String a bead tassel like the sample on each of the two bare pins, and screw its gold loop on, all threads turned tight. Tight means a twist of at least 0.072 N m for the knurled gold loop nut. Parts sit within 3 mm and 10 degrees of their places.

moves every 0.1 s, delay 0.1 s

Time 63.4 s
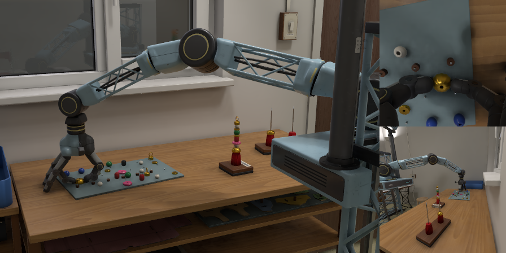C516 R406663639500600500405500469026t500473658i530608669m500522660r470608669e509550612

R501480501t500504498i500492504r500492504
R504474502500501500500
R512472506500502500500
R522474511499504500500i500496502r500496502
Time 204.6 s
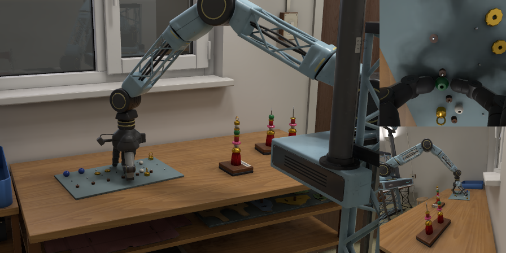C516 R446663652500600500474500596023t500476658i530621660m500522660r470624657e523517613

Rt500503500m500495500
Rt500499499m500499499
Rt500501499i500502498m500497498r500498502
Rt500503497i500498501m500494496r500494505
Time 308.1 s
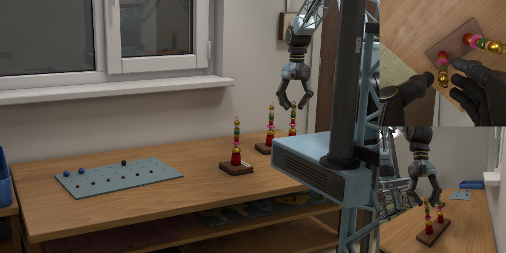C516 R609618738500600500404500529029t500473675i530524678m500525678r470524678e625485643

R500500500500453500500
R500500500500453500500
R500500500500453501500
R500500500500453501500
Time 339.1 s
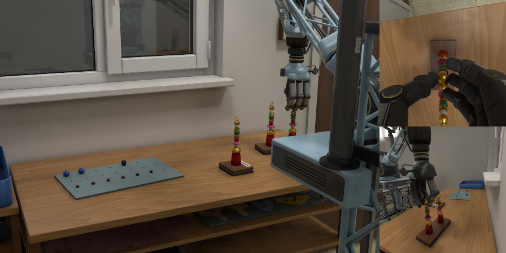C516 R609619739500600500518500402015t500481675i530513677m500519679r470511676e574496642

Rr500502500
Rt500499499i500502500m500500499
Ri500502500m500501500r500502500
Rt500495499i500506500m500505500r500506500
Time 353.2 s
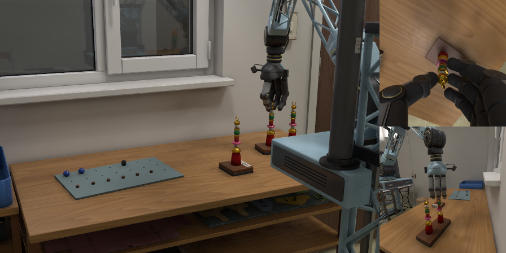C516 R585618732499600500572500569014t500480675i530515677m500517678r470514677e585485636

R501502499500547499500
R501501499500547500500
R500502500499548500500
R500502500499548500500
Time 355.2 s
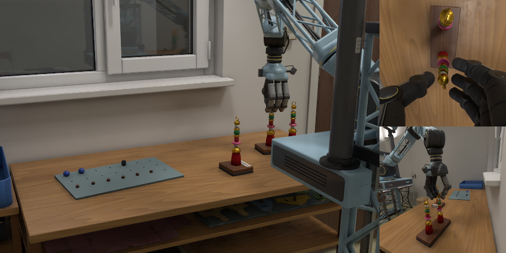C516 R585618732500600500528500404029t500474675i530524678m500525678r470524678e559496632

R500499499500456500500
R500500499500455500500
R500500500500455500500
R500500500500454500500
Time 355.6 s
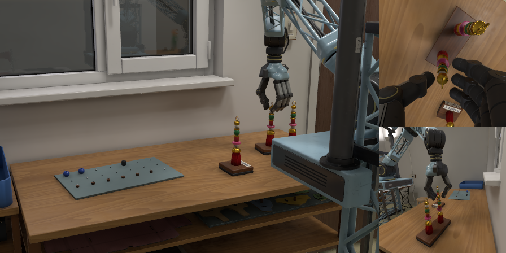C516 R585618732500600500577500436029t500473675i530524678m500526678r470524678e566491633

R500499500500453501500
R500499500500453501500
R501500500500453500500
R500500500501453500500
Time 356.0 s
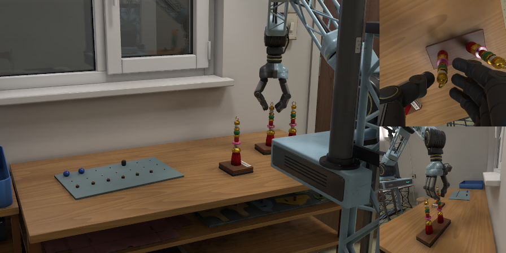C516 R585618732500600500600500502029t500473675i530524678m500526678r470524678e576488634

R500500500501453500500
R501499500500453500500
R500499500500453501500
R500500500500453501500
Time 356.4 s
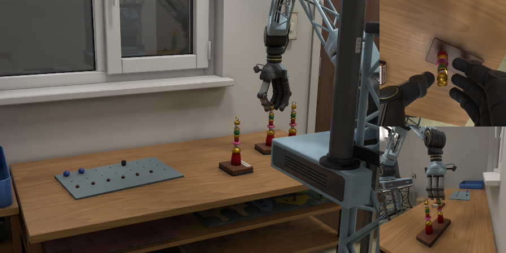C516 R585618732500600500573499568029t500473675i530524678m500526678r470524678e584485635

R500500499500453500500
R500500500500453500500
R500500500500453500500
R501500500500453500500
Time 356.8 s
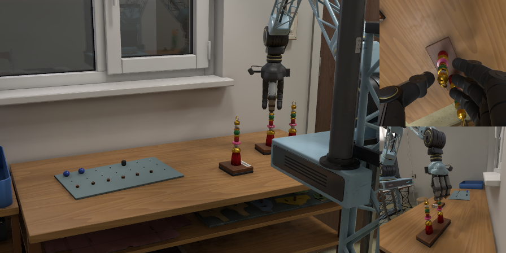C516 R585618732500600500510500599029t500473675i530524678m500526678r470524678e593483637

R500499499500453500500
R500499500500453501500
R500500500500453501500e516500503
R500501500500453500500
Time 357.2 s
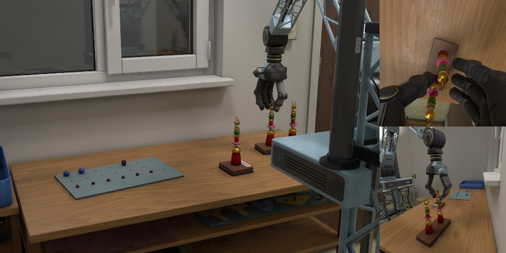C516 R585617732500600500442500581029t500473675i530524678m500526678r470524678e602482639

R499500500500453500500
R501500500500453500500
R501500500500453500500
R500500500500453500500
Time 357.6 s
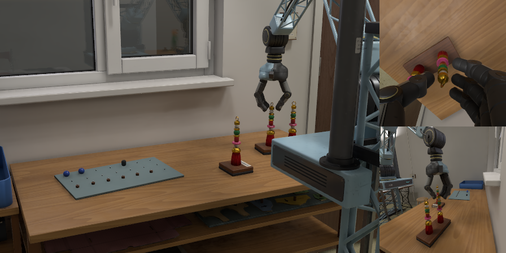C516 R585618732500600500402500522029t500473675i530524678m500526678r470524678e609483640

R500499500500453501500
R501499500501453501500
R500500500501453500500
R499500500500453500500
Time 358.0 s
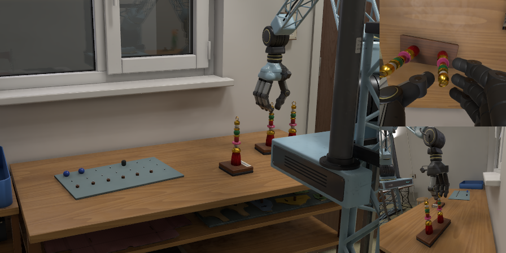C516 R585618732500600500412500452029t500473675i530524678m500526678r470524678e618484642

R500500500500453500500
R501500500500453501500
R500500499500453501500t500502500i500497500m500498500r500498500
R500500500501453500500t500504500i500495500m500496500r500496500
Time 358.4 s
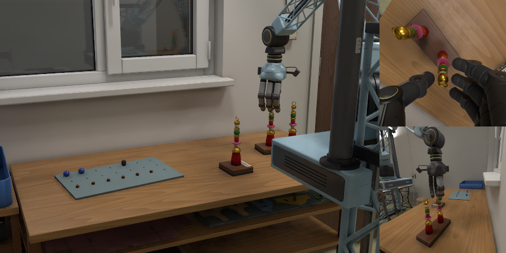C516 R585618732500600500466500406029t500473675i530524678m500526678r470524678e626486644

R500500500501457500500r500496500
R500500500500475500500t500504500i500495500m500496500r500496500
R500500500500492500500t500504500i500496500m500496500r500496500
Rm500496500r500496500
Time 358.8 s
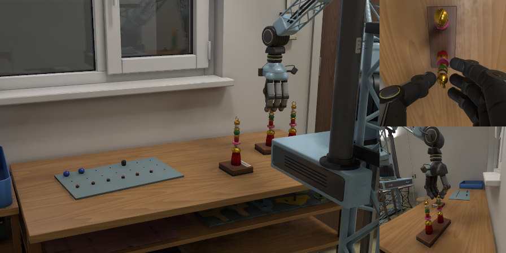C516 R585618732500600500523500403021t500477675i530520678m500522678r470521678e633489646

R500500499500505500500t500499500i500499500m500501500r500501500
R501500500499523500500t500502499i500499499m500500499r500500499
R500501500499540500500t500506498i500497499m500498499r500498499
R499500500500546500500t500509497i500496499m500496499r500496499
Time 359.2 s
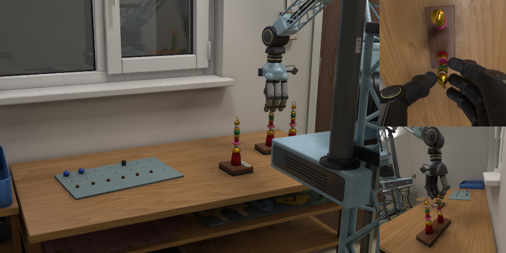C516 R585618732500600500510500400019t500478675i530517678m500520678r470519678e632488645

R500500500500547500500i500497499
R500501499500547500500i500497499m500495499r500497500
R500500499500547500500r500498500
R500500499499548500500t500506498m500494499
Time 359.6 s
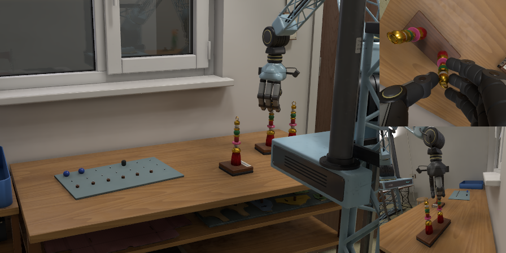C516 R585618732500600500442500418015t500481675i530513677m500520677r470515677e623485643

R500501499499548500500
R499501500500547499500
R499500500500547499500
R499500500500547500500t500505499
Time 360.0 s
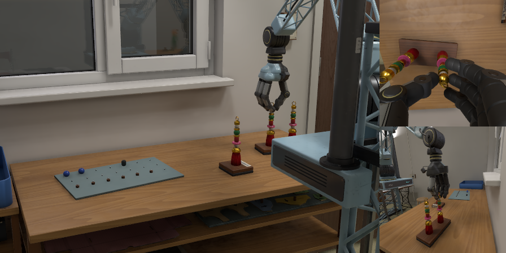C516 R585618732500600500403500478014t500482674i530512676m500520678r470514677e615484641

R500501500500547500500
R500501500499547500500
R499501501499547500500t500504499i500500501
R500501501500547499500
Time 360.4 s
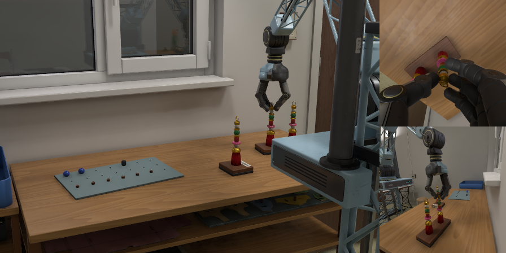C516 R585618732499600500412500548014t500482675i530512676m500519678r470514677e607483640

R500501500500547499500t500503499m500495499
R500501500500547500500i500501500m500496499r500501501
R500501501500547500500t500502499m500497499
R500501501500547500500r500501500
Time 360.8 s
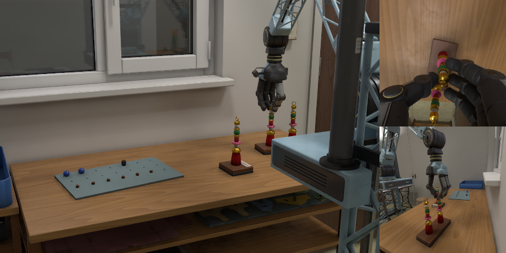C516 R585618731500600500466500594015t500481675i530513677m500519678r470514677e598483638

R500501501499547500500t500502500r500501500
R500501500499547500500
R500501500500548499500t500504499m500497499
R501501500500548499500
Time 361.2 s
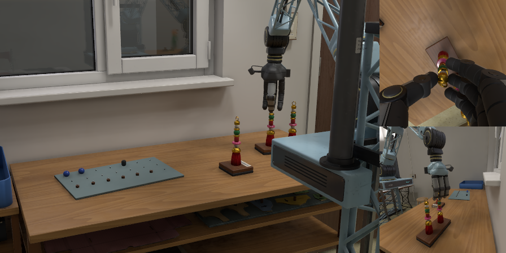C516 R585618732499600500536501593015t500480676i530513677m500519678r470515677e590484637

R501501501500547500500
R501501501500547500500t500503499
R501501500500547500500
R501501500500547499500e476508497
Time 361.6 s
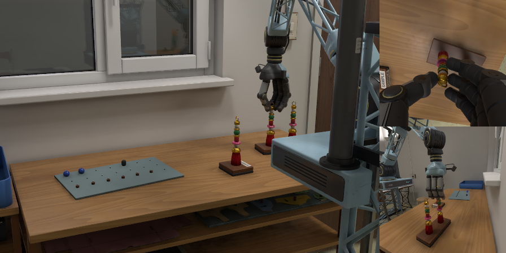C516 R585618732499600500589500545015t500480676i530513677m500518678r470515677e581486635

R501501500499547499500
R500501500500547500500t500504499
R501500500500547500500m500497499r500499500
R501501500500546500500
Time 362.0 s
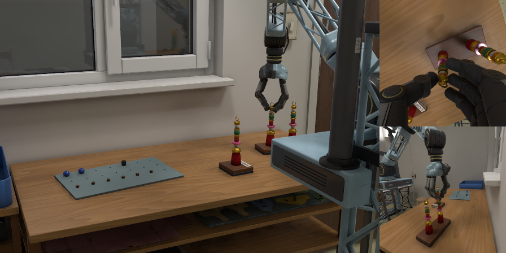C516 R585618732500600500597500475015t500480676i530513677m500518678r470515677e572489634

R501501501499546500500
R501500500499546500500t500501500m500499500r500501500
R501501500500545499500t500499500m500501500r500501500
R501500500500536499500i500501500r500502500
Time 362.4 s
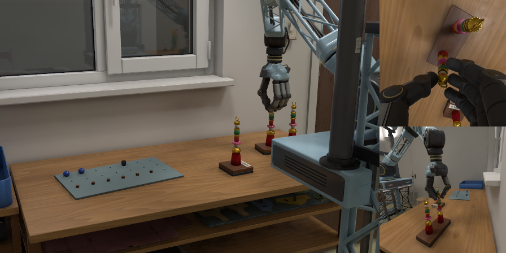C516 R585618732499600500557500418015t500480676i530513677m500519678r470515677e564493633

R500500499500518500500t500499500i500502500m500501500
Rt500499500m500501500r500502500
R500499500500500500500t500497500i500503500m500502500r500503500
Rt500493499i500508500m500506500r500507500
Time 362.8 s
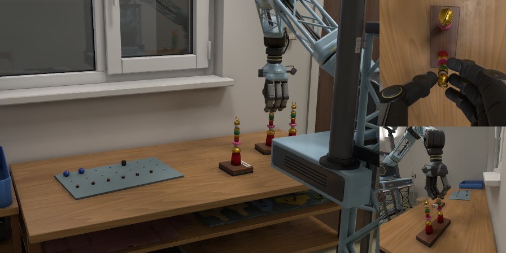C516 R585618732500600500527501404018t500478676i530515677m500520678r470516677e559495632

Rt500494500i500509501m500505500r500507501
Rt500496500m500503500
Rt500499500
Ri500502500r500502500
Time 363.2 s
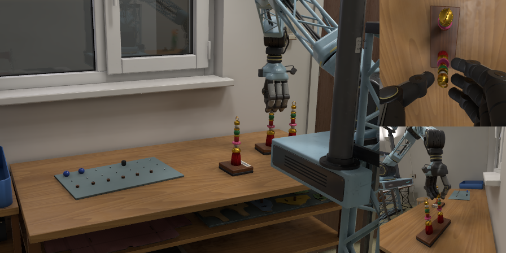C516 R585618732500600500527500404029t500473676i530523678m500525678r470523678e559496632

R500500500500491500500
R500500500500473500500i500501500e508495501
R501500500500460500500
R501500500500455500500
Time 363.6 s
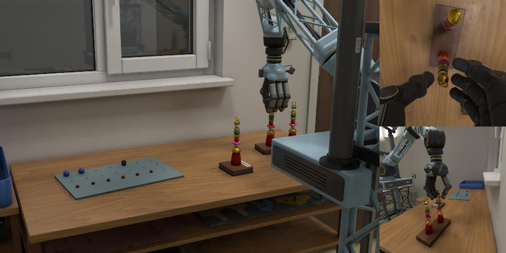C516 R585618732500600500545500411029t500473676i530525678m500525678r470525678e561495632

R500500500500455500500
R500499500500454500500
R500499499500453500500
R500499500500453500500
